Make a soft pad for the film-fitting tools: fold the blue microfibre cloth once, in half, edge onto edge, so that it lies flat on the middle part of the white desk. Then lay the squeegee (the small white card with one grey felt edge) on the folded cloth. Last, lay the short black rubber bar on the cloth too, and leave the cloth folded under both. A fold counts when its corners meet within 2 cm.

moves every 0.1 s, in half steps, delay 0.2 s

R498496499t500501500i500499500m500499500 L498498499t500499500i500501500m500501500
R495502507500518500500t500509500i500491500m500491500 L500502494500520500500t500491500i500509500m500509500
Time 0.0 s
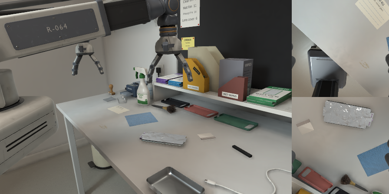C516 R519534431500600499401500517126t500425646i512574647m488574647e498477417 L422535509500600500599500484126t500575645i512426647m488426647e407477487

R492508520500546500500t500512500i500488500m500488500 L506508485500550500500t500488500i500512500m500512500
R489512528502564501500t500511500i500489500m500489500 L513512479500568500500t500489500i500511500m500511500
R489514532502570501500t500508499i500490499m500490499 L513514479500574500500t500491500i500511500m500511500
R489514532500570500500t500507500i500489500m500489500 L513514479500576500500t500493500i500511500m500511500
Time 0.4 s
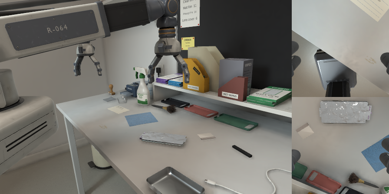C516 R518536434500600499407500538112t500435646i512564647m488564647e498478419 L423536507500600500592500461112t500566646i512436647m488436647e408478486

R488514530500570500500t500506500i500489500m500489500 L511514479499576502500t500494500i500511500m500511500
R488514530503570499500t500506500i500488500m500488500 L511514479499574502500t500494500i500511500m500511500
R490514530503570499500t500507500i500489500m500489500 L513514479498574499500t500494500i500511500m500511500
R489514532500570500500t500507500i500489500m500489500 L513514479498576499500t500493500i500511500m500511500
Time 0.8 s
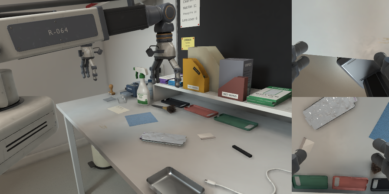C516 R516540441500600500439500579092t500443646i512552647m488552647e497481425 L426540503499600500557501418091t500557646i512448647m488448647e411481482

R487514532500570500500t500508500i500488500m500488500 L511514479500576500500t500492500i500512500m500512500
R488512530500570500500t500509500i500488500m500488500 L511514479500574500500t500491500i500512500m500512500
R488512530502570501500t500509500i500488500m500488500 L511514479500574500500t500491500i500512500m500512500
R490514530503570499500t500509500i500488500m500488500 L513514479500576500500t500491500i500512500m500512500
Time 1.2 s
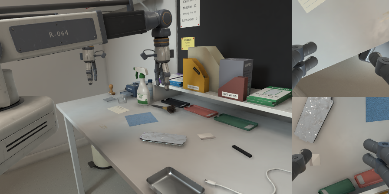C516 R514543448501600500487500599070t500451646i512538647m488538647e495484431 L429544498499600500504500400071t500549646i512461647m488461647e414484479

R490514530501570498500t500509500i500493500m500493500 L513514479502576501500t500491500i500511500m500511500
R487512532500570500500t500512500i500494500m500494500 L511514479502574501500t500489500i500506500m500506500
R487512532500570500500t500512500i500496500m500496500 L511514479500574500500t500488500i500504500m500504500
R489514532500570500500t500512500 L513514479500576500500t500487500
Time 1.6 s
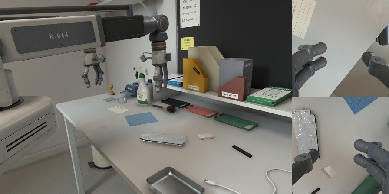C516 R512547455501600500539499592048t500462646i512527647m488527647e493487437 L432547494499600502450501413047t500538646i512474647m488474647e416487474

R490514530500572500500t500504499i500495499m500495499 L513514479500576500500t500496499i500505499m500505499
R488514530501572498500t500511496i500490497m500490497 L511514479500574500500t500489496i500510497m500510497
R488514530501570498500t500504499i500497499m500497499 L511514479500574500500t500497500i500500499m500500499
R490512530500570500500t500502501i500502501m500502501 L513514479500576500500i500497501m500497501
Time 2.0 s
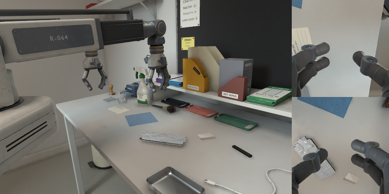C516 R510551462501600499580499560032t500473645i512522647m488522647e492490444 L435551490500600502411501454031t500527646i512478647m488478647e418490470

R490512530500570500500t500498502 L513514479500576500500
R487514532500570500500i500504501m500504501 L511514479501574498500t500501500
R488514530500570500500 L511514479501574498500i500499500m500499500
R490514530500570500500 L513514479500576500500
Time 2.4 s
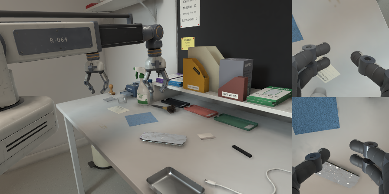C516 R508554469501600498599499511028t500476645i512522647m488522647e491493451 L438555485501600502400501508029t500524646i512477647m488477647e420494466

R490514530500570500500 L512516481500576500500
R488516530498570499500 L511518483500574500500
R486516529498570499500 L513518484498574499500
R485518526500570500500 L513516484498576499500
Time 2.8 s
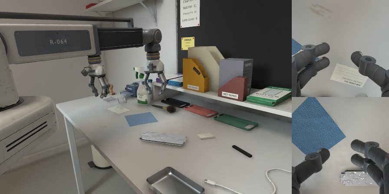C516 R507558476500600497592499460029t500476646i512523647m488523647e490496457 L441559481502600502420501560030t500524645i512477647m488477647e421497462

R486518524500570500500 L513516484501576498500
R485520522500570500500 L513518484501574498500
R483524521500568500500 L513520488498574499500
R479530515500554500500 L516526492498562499500
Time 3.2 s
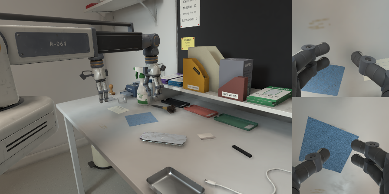C516 R504563482499600497559498419029t500476646i512523647m488523647e489500464 L444563478503600500465501594030t500524645i512477647m488477647e423500461

R475536509500536500500 L522536494501540498500
R480528503502520501500 L517530494501520498500
R489512500 L506512496500508500500
hold
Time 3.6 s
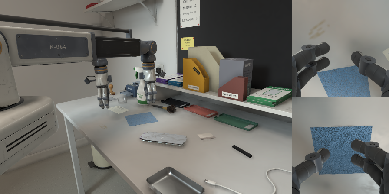C516 R499570485497600497528498404029t500476646i512523647m488523647e487506467 L448570477503600498503502600030t500524645i512477647m488477647e427506460

L499496497
hold
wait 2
R499494497 L496494498
R499492497
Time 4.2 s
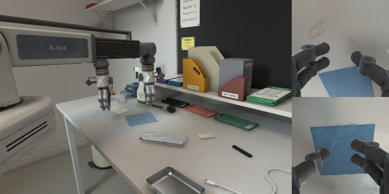C516 R499571485497600498526499404029t500476646i512523647m488523647e486508466 L449571476503600498505502600030t500524645i512477647m488477647e428508460

hold
hold
hold
R498528495
R497560490
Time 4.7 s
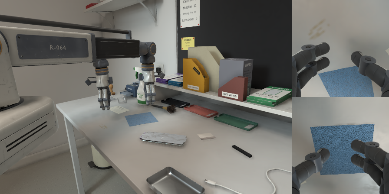C516 R499571485497600498526499404029t500476646i512523647m488523647e486507466 L449571476503600498505502600030t500524645i512477647m488477647e428507460

R497570490
R499564493
R498550495
R499536497
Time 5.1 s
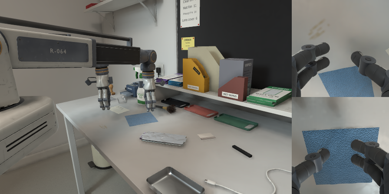C516 R499581484497600498526499404029t500476646i512523647m488523647e486516465 L449571476503600498505502600030t500524645i512477647m488477647e428507460

R498516499
R499506497498500499500
hold
hold
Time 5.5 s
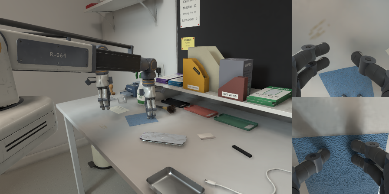C516 R499589484497600498526499404029t500477645i512522646m488523647e486523465 L449571476503600498505502600030t500524645i512477647m488477647e428507460

R485504490499508502500t500499501 L510506497
R471502480499516502500i500501501 L519514495
R456502469498522499500t500498501 L523516492
R448502464498526499500 L521516491
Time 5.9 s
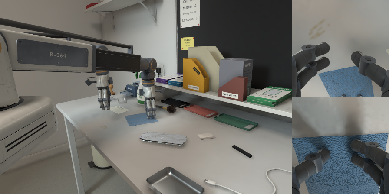C516 R498589483497600498524499403028t500477645i512522646m488523647e485523464 L449571476503600498505502600030t500524645i512477647m488477647e429508460

R444502462497528501500i500502501 L518516492
R447502466499526502500 L518516492
R457502472499520502500 L520516493
R470502479497514501500 L517514494
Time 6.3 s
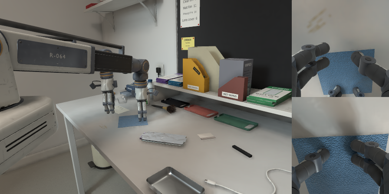C516 R488589477497600498506498400029t500476645i512522647m488523647e476522457 L454575475503600498505502600030t500524645i512477647m488477647e433512459

R483504489497508501500 L510506497
hold
L498498499
R496504498
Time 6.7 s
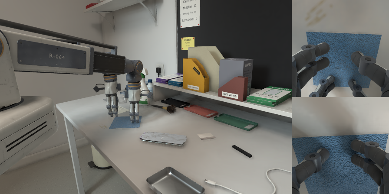C516 R482589472497600498495498400030t500476646i512523647m488523647e471522453 L458579474503600498505502600030t500524645i512477647m488477647e437514458

R496504498500500500500i500502500
hold
L501512503
L504536506
L503548508
